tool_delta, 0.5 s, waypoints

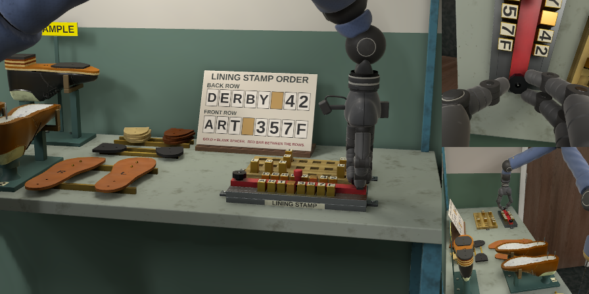R 276 433 1416, 0 100 1, 13 -1 99, 18, tips 0 -20 176, 15 22 178, -15 19 178. Base. Camera 1294, 0 25 97, 100 1 0

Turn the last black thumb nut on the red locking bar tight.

R504501499501500615485t500510496i500493498m500492497 B500500500
